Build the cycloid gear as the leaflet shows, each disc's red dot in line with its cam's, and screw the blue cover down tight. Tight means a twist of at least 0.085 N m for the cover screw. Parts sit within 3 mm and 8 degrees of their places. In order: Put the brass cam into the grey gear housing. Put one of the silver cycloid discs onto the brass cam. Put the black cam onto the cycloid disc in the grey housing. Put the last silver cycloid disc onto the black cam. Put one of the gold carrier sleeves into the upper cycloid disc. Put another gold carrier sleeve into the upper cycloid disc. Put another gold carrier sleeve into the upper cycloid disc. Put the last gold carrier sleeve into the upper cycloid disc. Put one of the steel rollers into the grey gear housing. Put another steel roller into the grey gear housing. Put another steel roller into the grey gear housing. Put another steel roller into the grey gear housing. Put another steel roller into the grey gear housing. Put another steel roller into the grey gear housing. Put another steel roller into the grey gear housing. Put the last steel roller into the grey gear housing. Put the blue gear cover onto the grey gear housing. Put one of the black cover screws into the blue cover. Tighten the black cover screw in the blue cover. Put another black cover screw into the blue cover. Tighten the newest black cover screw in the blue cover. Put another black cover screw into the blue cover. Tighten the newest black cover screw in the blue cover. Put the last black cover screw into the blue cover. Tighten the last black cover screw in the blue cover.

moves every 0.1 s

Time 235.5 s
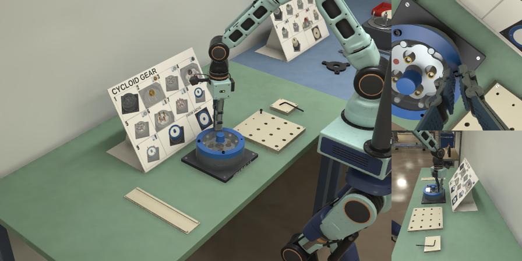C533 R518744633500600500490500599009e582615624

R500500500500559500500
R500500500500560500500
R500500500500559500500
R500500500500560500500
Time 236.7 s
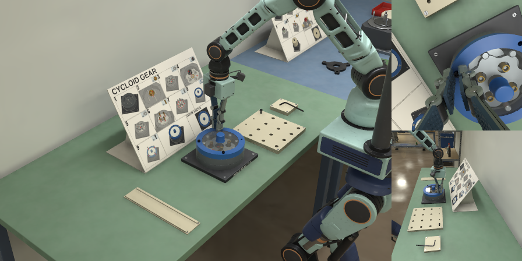C533 R518744632500600499553499415009e577617602

R500500500501560500500
R500500500501559500500
R500501500500560499500e493512473
R501501500500556499500e489519462
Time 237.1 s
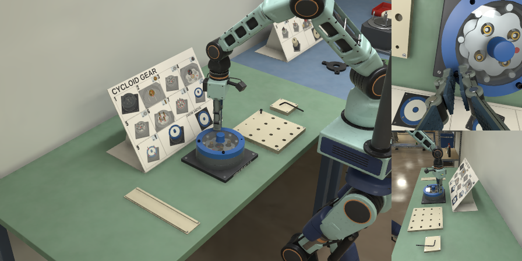C533 R518744632500600499466499406009e574621592

R500500500501534500500e492516469
R500500500501512500500
hold
hold
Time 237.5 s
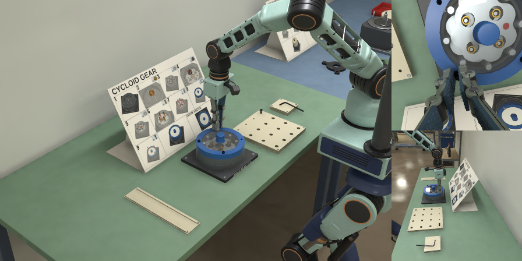C533 R518744632499600499439499421009e572625585

R500500500501475500510e500501498
R500499500501452500500
R500499500500443500500
R501499500499444499500
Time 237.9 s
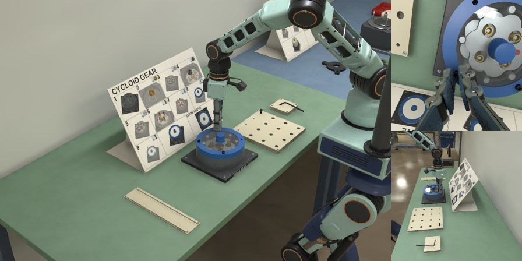C533 R518744632499600500491500400009e573623588

R501499500500444500500
R500500500500444500500
R500500500500444500500
R499500500500443500500
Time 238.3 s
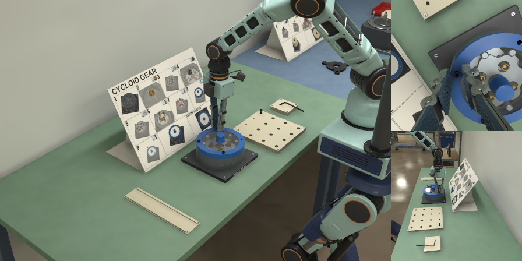C533 R518744632500600500568500427019e576619596

R500500500500444500500
R501500500499444500500
R501500500499445500500
R500500500500444500500
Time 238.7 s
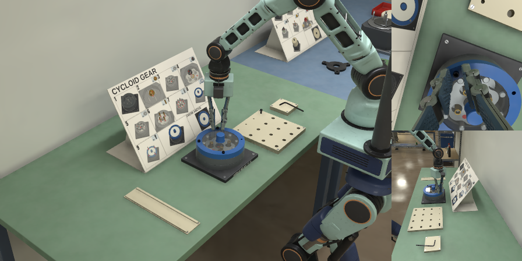C533 R518744632500600500600500503019e578617604

R500500500500445500500
R500500500500444500500
R500499501500444500500
R500499500500445500500
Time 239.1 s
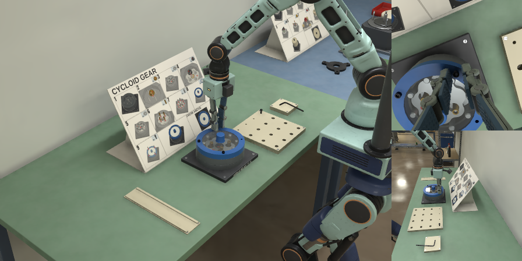C533 R518744633500600500565500576019e580615611

R499500500500445500500
R500501500500445500500
R500500500500443500500
R500500500500445499500
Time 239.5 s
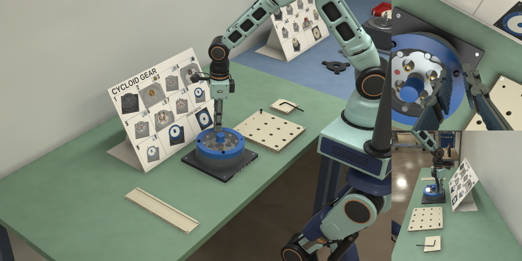C533 R518744633500600501487499599019e581615619

R500500500500445499500e501501513
R500501500499444500500
R500500500499443500500
R500500500500445500500
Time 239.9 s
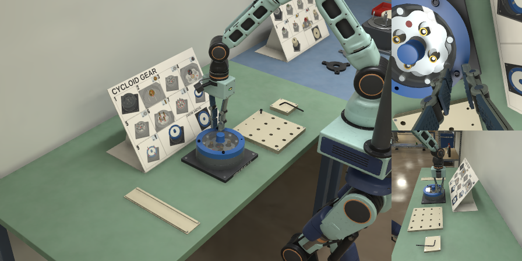C533 R518744633500600500417500556019e582615625

R500500500500445500500
R500500500500444500500
R500500500500444500500
R500501499500445500500
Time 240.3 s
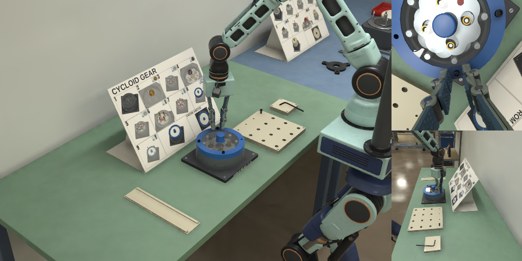C533 R518744633500600501403501475019e584617633

R500501500500445500500e503504514
R500500500499445500500
R501500500499445500500
R500500500500445500500
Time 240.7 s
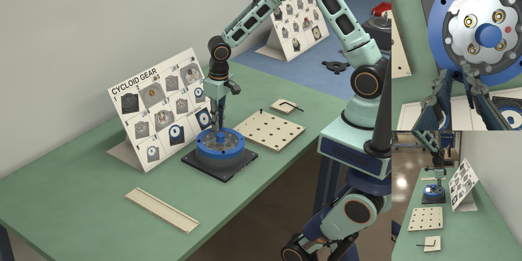C533 R518744633501600501453501412019e585619640

R500501500500444500500e504510523
R500501499500447500500e506516534
R500500501500467500500
hold
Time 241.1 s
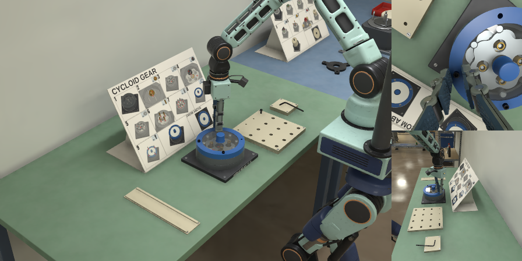C533 R519744633501600501520501402019e587624651

hold
R500500499499500500500
hold
hold
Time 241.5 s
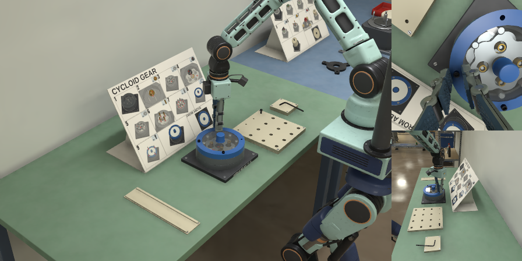C533 R518744633501600501522500402019e587624651

R500500500500501500481
hold
hold
hold
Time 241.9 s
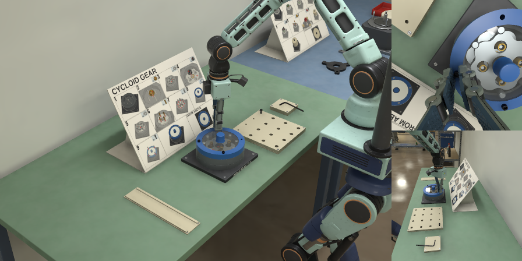C533 R518744633501600500521500402009e587624651

hold
hold
R500500500500504500500e501502504
R500500500500524500500e501502504
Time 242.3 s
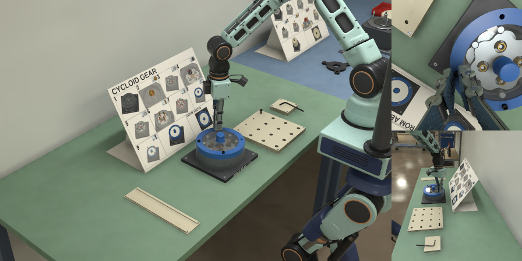C533 R518744633501600501519500402008e587624652

R500500500500545500500
R500500500500556500500
R500500500501560500500
R500500500501560500500
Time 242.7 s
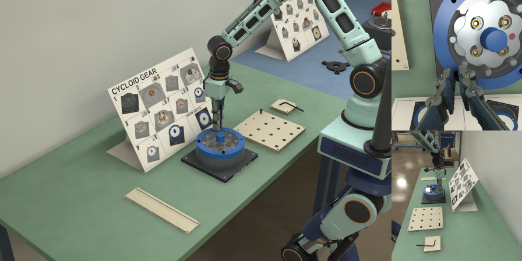C533 R518744633500600500445500416008e586621646

R500500500500559500500
R500500500500559500500
R500500500500559499500
R500499500500560499500
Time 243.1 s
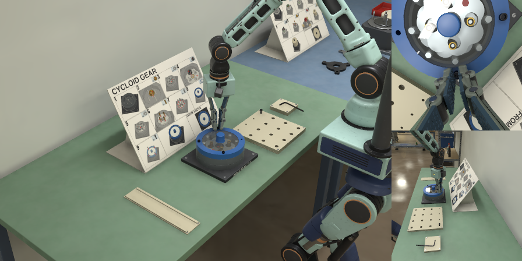C533 R518744633500600500401500490008e585618638

R500499500500560500500
R500499500501560500500
R500499500501560499500
R500499500500560499500
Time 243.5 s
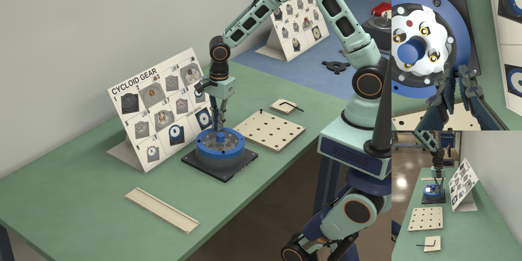C533 R518744633500600500430500572008e583616629

R500499500500559500500
R500499500500560500500
R500500500501559500500
R500500500501560500500
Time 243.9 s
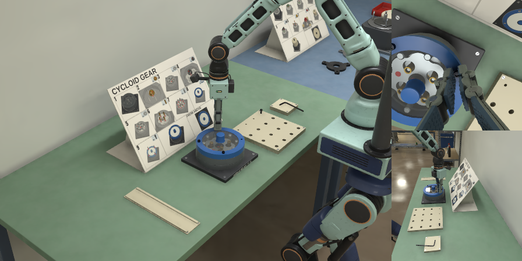C533 R518744633500600500512500599008e582615622

R500500500500560500500
R500500500500560500500
R500500500500560500500
R500500500500559500500
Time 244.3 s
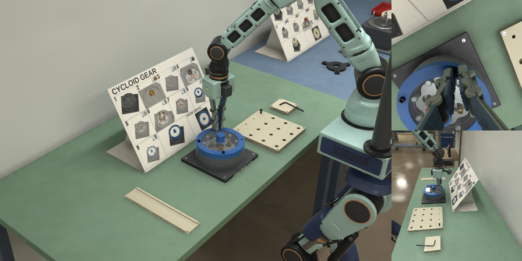C533 R518744633500600500585500553008e580615615

R500500500500560500500
R500500500501560500500
R500500500501559500500
R500500500500560500500
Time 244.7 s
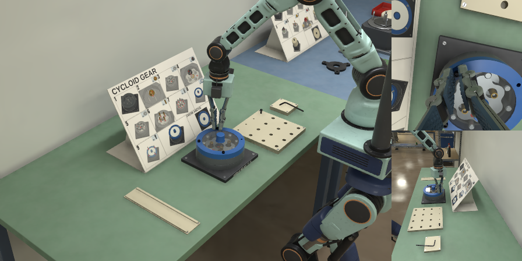C533 R518744632500600500594500467009e578616607

R500500500500560500500
R500500500500560500500
R500500499500560500500
R500501500500560500500
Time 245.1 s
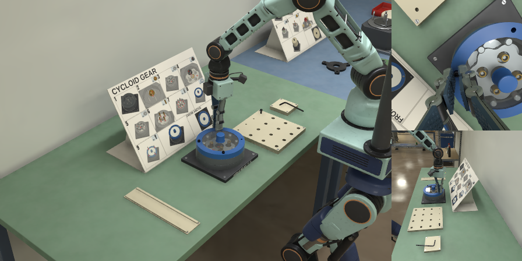C533 R518744632499600499534500406009e577618600

R500501500500561499500
R501501500500560499500e492512472
R501502500501556500500e489520460
R500501500501535500500
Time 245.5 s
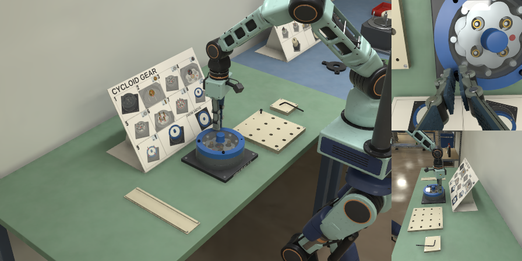C533 R518744632499600499449498414008e573623588

R500501500501512499500e496509487
hold
hold
R500501500500500500517
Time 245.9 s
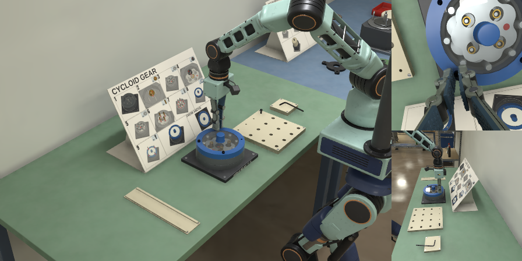C533 R518744632500600499440499420008e573625584

hold
hold
hold
R500499500
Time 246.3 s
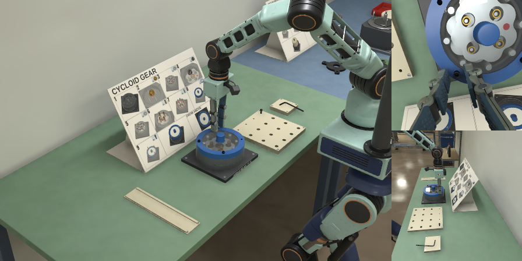C533 R518744632500600499440499420025e572625584

R500490500e503499494
R501480501500499500500e506498489
R504471505500492500500e509495489
R508470510500482500500e512489498
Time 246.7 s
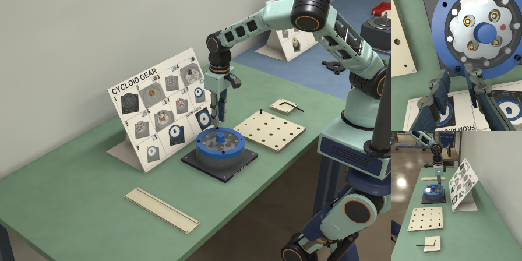C533 R519736633499600499444499417025e575624581

R514480517500469500500e513484512
R520493523500459499500e512482524
R523499527500453499500e513480534
R523500527500451500500
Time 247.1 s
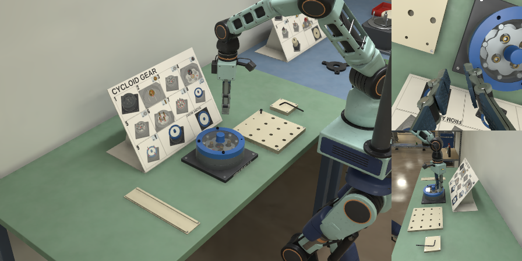C533 R527731642500600499497499400025e581616590

R522500526500452500500
R523500526500451500500
R523500527500451500500
R523499527500452500500
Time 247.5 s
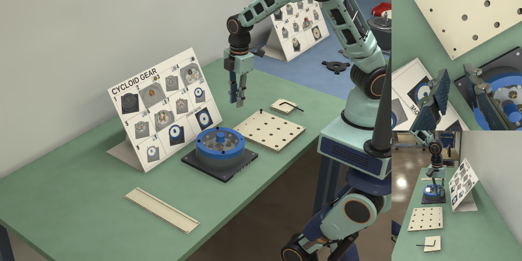C533 R536731654499600499564500423025e587610603

R523500527501452499500
R523500527501451499500
R523500526500452500500
R523500526499452500500
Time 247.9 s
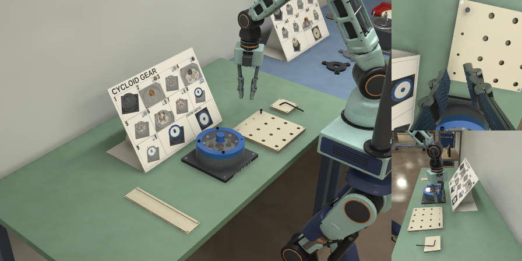C533 R547731665500600500599500485025e593607614

R523500527500452500500e509498518
R522500527500451499500
R522500526500451499500
R521501525500454500500
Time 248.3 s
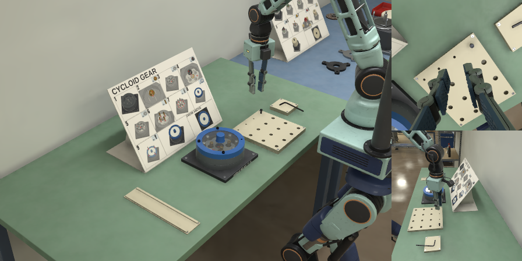C533 R556731677500600500584500554025e597606622

R518511521500462500500
R513522515500473500500
R507531507501486500500
R503535502501495500500
